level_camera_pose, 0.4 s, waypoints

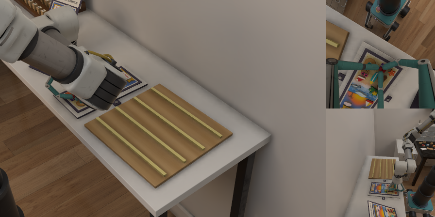R -276 929 1121, 0 100 0, -64 0 77, 12, tips 0 -12 168, 11 6 167, -10 6 168. Base. Camera 925, 0 65 76, 100 0 0
R431732530500600500436500577012t500500500i500500500m500500500 B500500500

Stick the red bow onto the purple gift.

R431729530500600500436500577018t500497500i502502500m497502500
